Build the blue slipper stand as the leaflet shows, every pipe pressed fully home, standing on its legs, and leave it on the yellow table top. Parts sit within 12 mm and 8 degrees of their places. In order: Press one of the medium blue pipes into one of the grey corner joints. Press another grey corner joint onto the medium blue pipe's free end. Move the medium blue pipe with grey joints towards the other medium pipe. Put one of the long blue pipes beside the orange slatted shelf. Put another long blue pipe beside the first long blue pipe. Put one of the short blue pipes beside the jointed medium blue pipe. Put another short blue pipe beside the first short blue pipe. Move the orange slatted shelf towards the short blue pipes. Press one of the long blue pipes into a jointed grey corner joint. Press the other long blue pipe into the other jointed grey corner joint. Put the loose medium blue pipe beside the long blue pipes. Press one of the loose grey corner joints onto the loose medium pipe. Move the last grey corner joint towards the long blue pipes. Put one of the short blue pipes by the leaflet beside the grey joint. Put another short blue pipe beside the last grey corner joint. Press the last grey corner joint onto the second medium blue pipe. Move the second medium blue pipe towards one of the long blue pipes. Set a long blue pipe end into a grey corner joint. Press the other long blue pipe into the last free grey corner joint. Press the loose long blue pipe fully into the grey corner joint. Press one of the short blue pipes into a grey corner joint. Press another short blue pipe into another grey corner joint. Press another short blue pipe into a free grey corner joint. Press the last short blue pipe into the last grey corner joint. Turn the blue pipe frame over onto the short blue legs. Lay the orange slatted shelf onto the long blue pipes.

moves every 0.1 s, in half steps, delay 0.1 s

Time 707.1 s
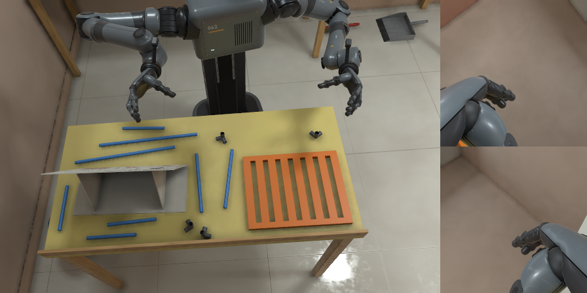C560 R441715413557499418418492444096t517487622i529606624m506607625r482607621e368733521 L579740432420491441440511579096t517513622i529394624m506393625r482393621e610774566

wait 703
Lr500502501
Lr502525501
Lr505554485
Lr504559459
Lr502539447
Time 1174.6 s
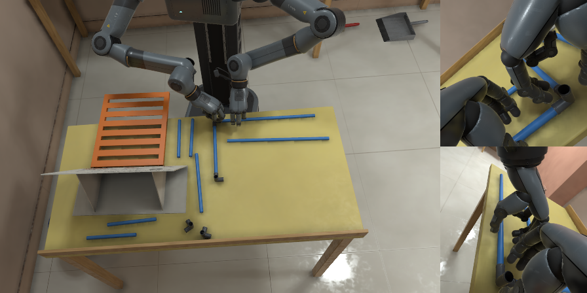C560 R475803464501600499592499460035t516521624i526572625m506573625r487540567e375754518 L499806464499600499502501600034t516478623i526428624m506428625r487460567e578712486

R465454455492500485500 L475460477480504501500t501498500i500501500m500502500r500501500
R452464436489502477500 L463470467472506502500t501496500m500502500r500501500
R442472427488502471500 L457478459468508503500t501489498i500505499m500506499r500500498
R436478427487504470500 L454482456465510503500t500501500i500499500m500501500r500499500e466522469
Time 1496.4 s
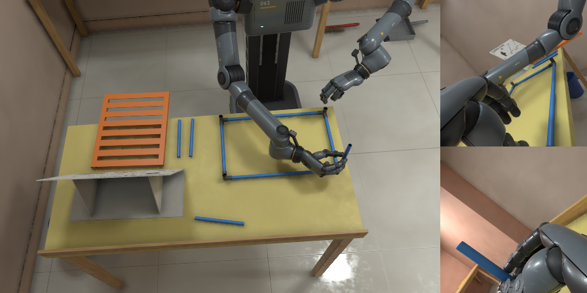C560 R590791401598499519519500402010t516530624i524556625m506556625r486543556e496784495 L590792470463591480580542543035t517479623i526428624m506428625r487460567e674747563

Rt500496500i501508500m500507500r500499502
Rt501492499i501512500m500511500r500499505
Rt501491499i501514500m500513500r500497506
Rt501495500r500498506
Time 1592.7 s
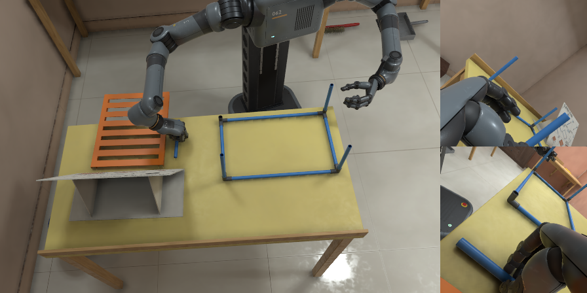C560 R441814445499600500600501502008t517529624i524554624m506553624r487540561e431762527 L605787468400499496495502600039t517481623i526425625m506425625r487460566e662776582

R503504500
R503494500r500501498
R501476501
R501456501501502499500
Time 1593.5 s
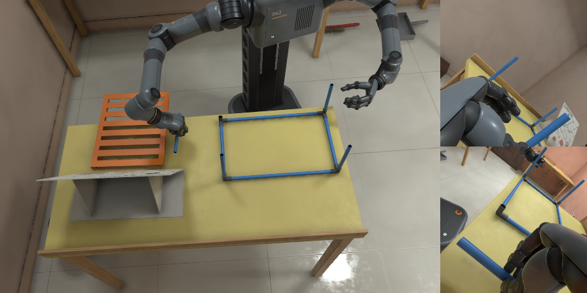C560 R443802446504600507600497495008t517531624i524555624m506554625r487542557e430758527 L605787468400499495495502600039t517481623i526425625m506425625r487460566e662776582

R517474505521526489500
R519478506522526487500
R519480506522526487500
R519478506522528487500
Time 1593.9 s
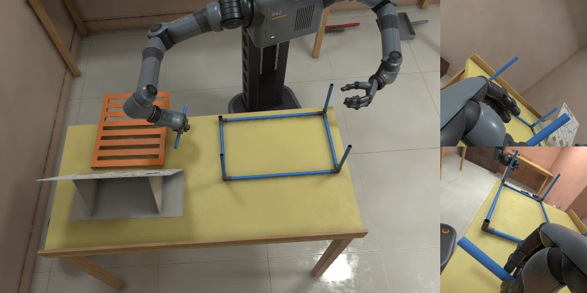C560 R448797448514597521596491474008t517531624i524555624m506554625r487542557e430758527 L605787468400499495495502600039t517481623i526425625m506425625r487460566e662776582

R519478506522528487500
R519478509522526487500
R519478509522526487500
R517480508522526487500
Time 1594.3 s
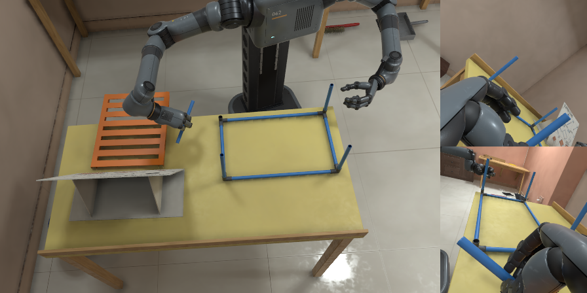C560 R452791450528590532588489454008t517531624i524555624m506554625r487542557e430758530 L605787468400499496496502600039t517481623i526425625m506425625r487460566e662776582

R516480506523526489500e498490514
R519478506522526487500e498490517
R517480508521526489500
R517480508521526489500
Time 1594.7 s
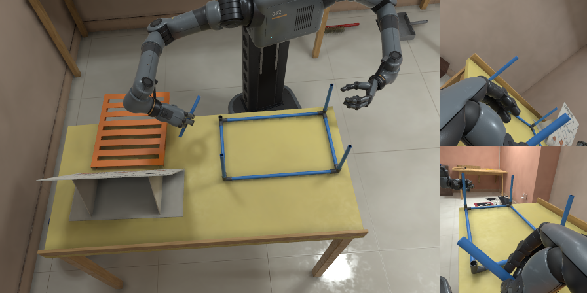C560 R457787451542582539576492436008t517531624i524555624m506554625r487542557e429756533 L605787468400499496496502600039t517481623i526425625m506425625r487460566e662776582

R519480509522528487500
R518484510520526486500
R516486509516526482500
R516490509510526480500
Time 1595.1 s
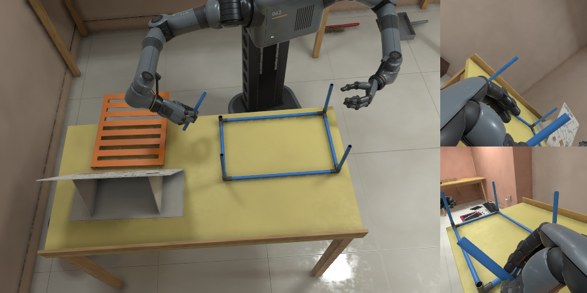C560 R461783453559570540561495421008t517531624i524555624m506554625r487542557e430757539 L605787468400499496495502600039t517481623i526425625m506425625r487460566e662776582

R518492510507526477500
R516494512506528476500
R516496512506528476500e520518553
R518498513506526476500
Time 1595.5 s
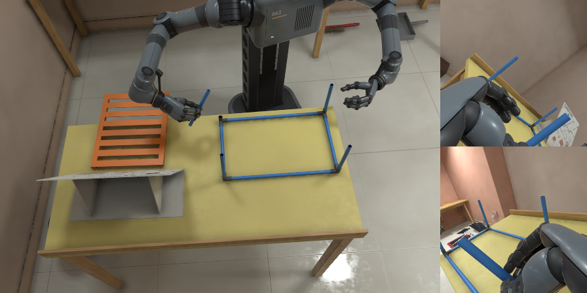C560 R465781455577557530542490410008t517531624i524555624m506554625r487542557e434761549 L605787468400499496496502600039t517481623i526425625m506425625r487460566e662776582

R518498513504526474500e534534549
R518498513503528476500e545548551
R518498513503528476500e547540550
R518498513504526474500e544526550
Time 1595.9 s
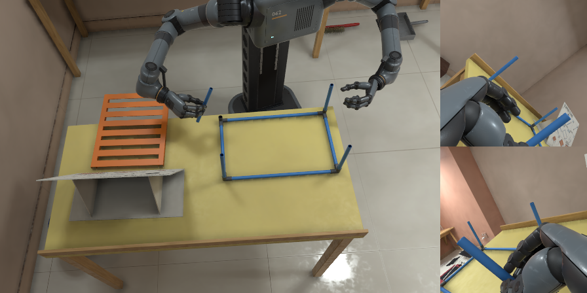C560 R470780457590541514521487403008t517531624i524555624m506554625r487542557e442769560 L605787468400499496496502600039t517481623i526425625m506425625r487460566e662776582

R521496513504526474500e551528548
R521498513506526476500e561536546
R521498513504526477500e561528546
R521498513503526476500t502511497i499493498m500494497r500501499
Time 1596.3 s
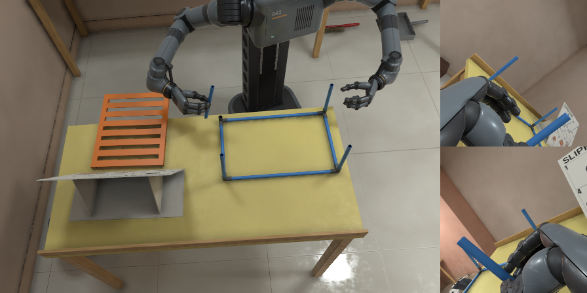C560 R475779459597523496499489401008t517531624i524555624m506554625r487542557e454775571 L605787468400499496496502600039t517481623i526425625m506425625r487460566e662776582

R521498513504526474500
R519498512506526476500
R518504510505524480500
R516512509502520483500
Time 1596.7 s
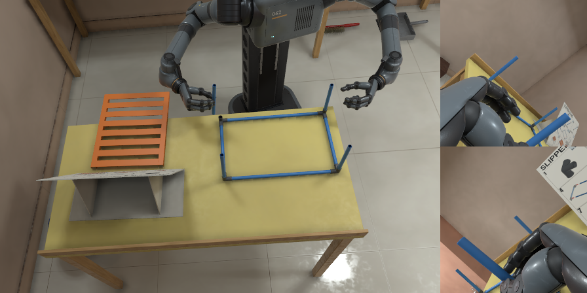C560 R479778461597506478478494403008t518531624i524555625m506554624r486543556e466776580 L605787468400499496496502600039t517481623i526425625m506425625r487460566e662776582

R510520506502512489500e527498518
R504526504501506496500e506494508
R500522500e500498503
R500516500e501502499
